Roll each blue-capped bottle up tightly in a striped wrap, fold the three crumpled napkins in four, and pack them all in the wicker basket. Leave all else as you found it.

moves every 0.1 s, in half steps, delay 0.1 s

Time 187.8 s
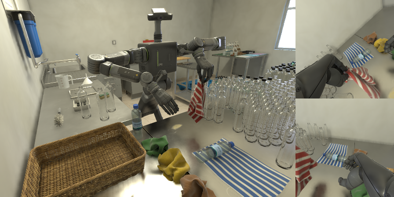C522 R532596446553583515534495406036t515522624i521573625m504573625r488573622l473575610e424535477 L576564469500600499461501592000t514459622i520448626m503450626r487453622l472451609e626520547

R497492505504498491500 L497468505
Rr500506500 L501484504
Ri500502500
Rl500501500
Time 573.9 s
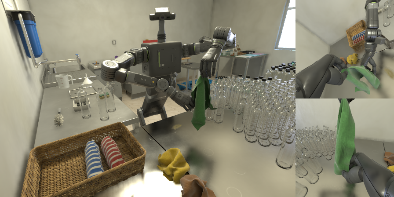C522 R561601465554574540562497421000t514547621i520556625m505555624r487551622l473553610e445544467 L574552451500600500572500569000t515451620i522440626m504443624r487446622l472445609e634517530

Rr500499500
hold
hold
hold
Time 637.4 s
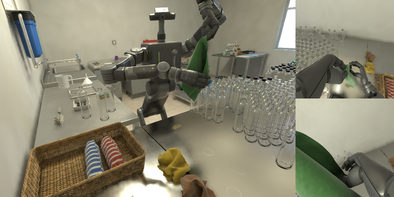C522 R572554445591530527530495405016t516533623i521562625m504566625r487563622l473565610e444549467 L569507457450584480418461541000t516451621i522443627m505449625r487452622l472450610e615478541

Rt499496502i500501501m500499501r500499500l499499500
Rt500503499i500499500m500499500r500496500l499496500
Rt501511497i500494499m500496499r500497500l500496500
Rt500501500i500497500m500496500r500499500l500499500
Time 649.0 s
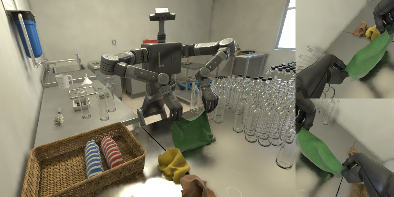C522 R534609440501600500552500415000t516547622i524557626m505552624r487550622l473552610e445535466 L582609459500600500480500598000t515451621i522444626m505449625r487452622l472450610e634525528

R484528542 L484528544
R484524544 L484524544
R485524546500500502500 L484522544
R485522546503500504500 L485522546502500502500e500514500
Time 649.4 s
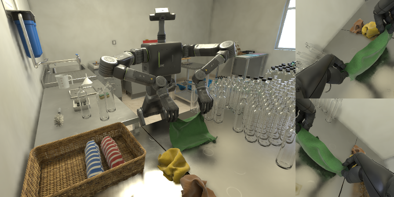C522 R530615448501600500552500415000t516547622i524557626m505552624r487550622l473552610e443539467 L579615468500600500480500598000t515451621i522444626m505449625r487452622l472450610e635530528

R484520544505500503500 L483522546504500501500
R483518546507500503500 L483520546508500500500
R483520546507500505500 L483520546509500502500
R484516544507500505500 L484514542509500502500
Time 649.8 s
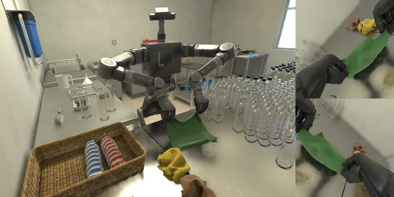C522 R527620457499600503552503415000t516547622i524557626m505552624r487550622l473552610e441541468 L576620476499600503480497598000t515451621i522444626m505449625r487452622l472450610e635533528

R488512539507500505500 L486512540509500502500
R490508533507500505500e504500499 L488508531508500500500
R493504524 L493506524506500501500
R496500513502500502500
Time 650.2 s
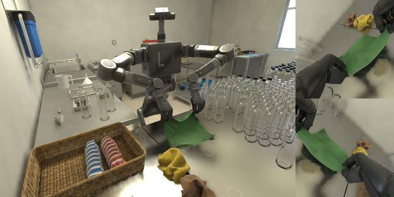C522 R524623465496600508552509415000t516547622i524557626m505552624r487550622l473552610e440543468 L573623484498600509480491598000t515451621i522444626m505449625r487452622l472450610e635535528

L499500506
hold
hold
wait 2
R500498502
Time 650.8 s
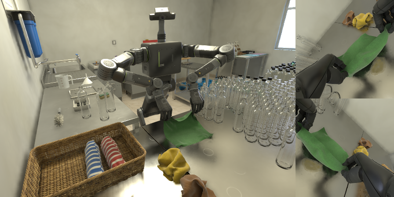C522 R523623466495599509552510415000t516547622i524557626m505552624r487550622l473552610e441543468 L572623485498599511480489597000t515451621i522444626m505449625r487452622l472450610e635536528

L502498500
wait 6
R500498502
hold
hold
hold
hold
R504494497500500502500 L504496497e500488498
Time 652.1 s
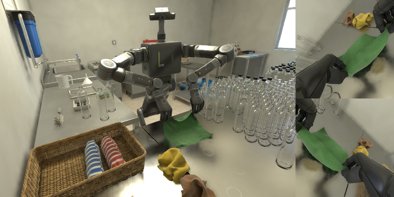C522 R523623466495599509552510415000t516547622i524557626m505552624r487550622l473552610e440543468 L572623485498599510480489597000t515451621i522444626m505449625r487452622l472450610e635536528

R508492490502500502500 L506492491502500502500
R514490479505500503500 L512490479504500501500
R517488472505500503500 L517490472506500501500
R520490465507500505500 L520490465508500500500
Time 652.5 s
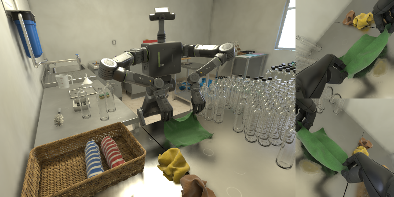C522 R525622463494599511551513415000t516547622i524557626m505552624r487550622l473552610e442542468 L574622482497599513480487597000t515451621i522444626m505449625r487452622l472450610e634533528

R521494461507500505500 L521492461509500502500
R522498459507500505500e532482485 L522498459509500502500
R522504459509500504500m500494498e532484485 L522504459509500502500
R521508461509500506500e534494487 L521510461511500502500
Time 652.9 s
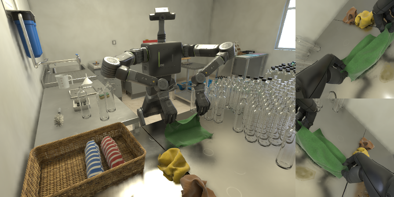C522 R529622455490598516551519416000t516547622i524557626m505552624r487550622l473552610e447539465 L578621474496598519480481596000t515451621i522444626m505449625r487452622l472450610e634531527

R519514462509500506500e536506489 L519516463511500502500
R519518463507500507500l500499500e536504489 L519520463511500502500
R518524466507500505500 L518524466511500502500
R518526468509500504500 L518524466511500502500
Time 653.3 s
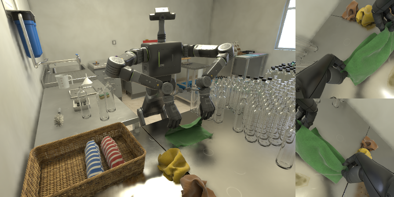C522 R532625447486596523550527418000t516547622i524557626m504552624r487550622l473551610e454539463 L581625466495596527481473594000t515451621i523444626m505449625r487452622l472450610e631533525

R516526468509500506500 L516526468511500502500
R514528471509500506500 L514530471511500502500e476526484
R515532473509500506500 L515532473509500502500e474530483
R513536475509500506500 L513536475509500502500e477544488
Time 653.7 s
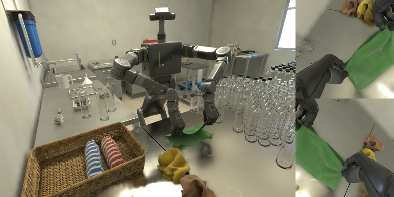C522 R535631441482594530549535420000t516547622i524557626m504552624r487550622l473551610e461541461 L584631460493594534481465592000t515451621i523444626m505449625r487452622l472450610e627538522

R512538477507500507500 L512538479509500502500e478556490
R509536482507500505500 L509538484509500502500e476554491
R507530486505500503500 L507532486509500502500
R504526491505500503500 L504526491506500501500
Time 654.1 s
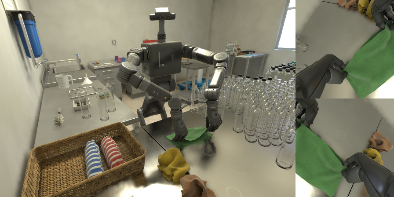C522 R537639436479591536547542422000t516547622i524557626m504552624r487550622l473551610e469546460 L587639456492591541482459589000t515451621i523444627m505449625r487452622l472450610e622547520

R503518493 L505518493504500499500t503479489
R502508498
R502500500500500500500
hold
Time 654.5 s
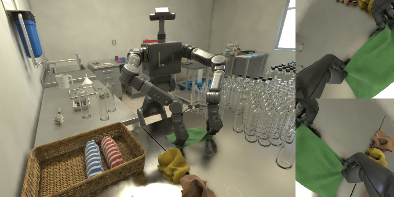C522 R538642435478590537547544423000t516547622i524557626m504552624r487550622l473551610e472549461 L587642454492590543482456588000t515451621i523443627m504449625r487452622l472450610e618552518

hold
hold
R502496498 L504498499
R501496494500498500500t502516493i496485494m500496498r500501500l500502500 L507496494500502500500t502485493i497516493m500505497r500498500l500499500
R502494487t500499499i497496497m500504500r500508500l500504499 L508494490t501502500i498505497m500496499r500493500l499492500
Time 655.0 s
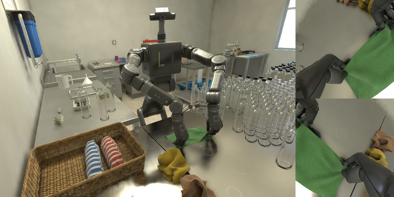C522 R538642434477590538547544423000t516547622i524557626m504552624r487550622l473551610e473550461 L587642454492590543482456588000t515451621i523443627m504449625r487452622l472450610e618552518

R501494485500496500500t499491502i498499499m500505501r500507500l499507500 L510492490500504500500t500510502i499502498m500496500r500493500l500493500
R503492485t499483503i498505499m500511501r500512500l499512500 L510492488t500518504i500496499m500490501r500492499l500489500
R504490487498498500500i498503500m500506501r500504500l500507500 L510492488498502500500t500516504i499500499m500494501r500495500l501495500
R505488487496498499500t500488501i499508500m500507500r500507500l500507500 L508490488496502501500t500513502i500493500m500492501r500491500l500494500
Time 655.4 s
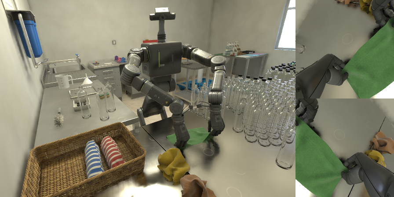C522 R538642431477590537549544424004t515539623i522557625m504558625r487558622l472559609e474550461 L589641451493590543484456588001t515459623i521443625m504443625r487445621l472442610e617552518

R503488485t500497500i500503500m500502500r500502500l500503500 L508488490t500503500i500498500m500498500r500495501l500497500
R502486487495498497500t500495500i500507500m500506500r500508500l500508500 L508486490496502499500t500505499i500493500m500494499r500492500l500493500
R502484489t500498500i500502500m500502500r500503500l500504500 L509484492494502499500t500500499i500498500m500499499r500498500l500497500
R500482492495500497500t500493500i500507500m500507500r500508500l500508500 L509482494t500506500i500494500m500494500r500494500l500493500
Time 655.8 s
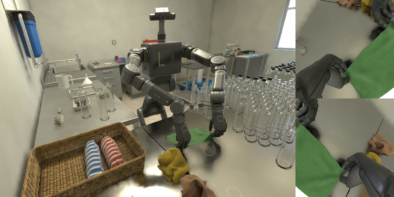C522 R539640428477591535550542424021t515529624i521565625m504565625r487565622l472567609e474549461 L591640449493591542485458589018t515470625i521437625m504437625r487436622l472435610e617552518

R499482494495500497500t500498500i500502500m500502500r500502500l500502500 L508482498496500499500t500503500i500498500m500497500r500497500l500497500
R497476495495500497500t500494500i500506500m500507500r500506500l500506500e491482498 L508478500494500499500t500508500i500493500m500492500r500492500l500492500
R495470495495500497500t500498500i500502500m500502500r500502500l500502500 L509470502491500498500t500502500i500498500m500498500r500498500l500498500
R493462495493500495500t500494500i500506500m500506500r500506500l500506500 L513462502491500498500t500507500i500493500m500494500r500494500l500494500
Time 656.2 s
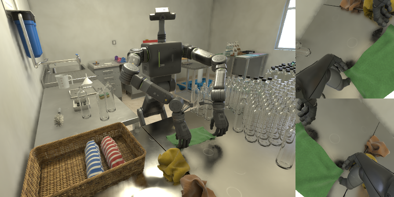C522 R539637426479592532551538423032t515524624i521570625m504570625r487571622l472573609e472547460 L592637447494592538485461591029t515475624i521431625m504431625r487430622l472429610e619550518

R493458495491500496500t500497500i500502500m500502500r500502500l500502500 L511458502492500500500t500503500i500497500m500498500r500498500l501498500e522468510
R493460495491500496500t500495500i500505500m500505500r500505500l500505500 L510460500492500500500t500507500i500494500m500494500r500494500l501494500
R495466497493500495500 L508466500492500500500t500504500i500496500
R498480498 L507480503
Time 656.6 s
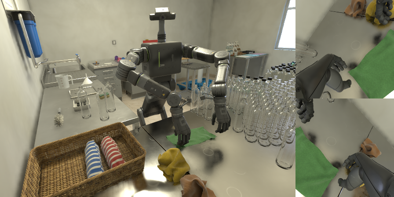C522 R538629424482595527552532421042t515519624i521575625m504575625r487576622l472578609e467542460 L594629447495594532485467593040t515481624i521425625m504425625r487425622l473423610e624543520

hold
hold
hold
hold
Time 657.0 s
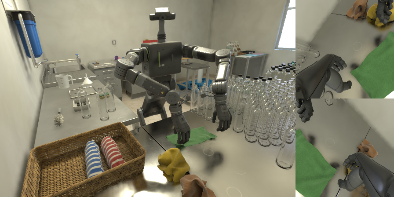C522 R537627424483595526553531421046t515517624i521578625m504578625r487578622l472580609e466541460 L595627447495595530485469594046t515484624i521422625m504422625r487422622l473420610e626542521

R499494504498506500500t500499500i500501500 L501484504498500500500
R499490506498512498500t500498500i500502500m500502500r500502500l500502500 L502466508496500499500
R499484506495520497500 L502442512493500497500
R500482508495528497500t501497500i500502500m500502500r500502500l500502500 L503428516491500498500
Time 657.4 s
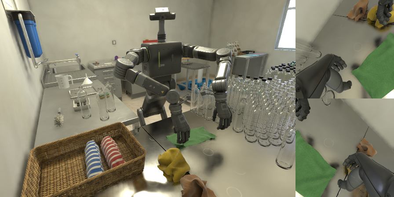C522 R537626424485596526548529418049t514515624i521579625m504579625r487579622l472582610e465541460 L595623447495596529485471594046t515484624i521422625m504422625r487422622l473420610e627540522

R500482512493534497500m500502500r500502500 L506416517490500500500e529442523
R503482514491536498500t500497500i500502500m500502500r500502500l500502500 L509410523490500500500
R503484514491536498500i500502500m500502500r500502500l500502500e504488499 L509410525489500498500
R505488515493538497500t500498500i500502500m500502500r500502500l500502500e512490498 L510410529489500498500
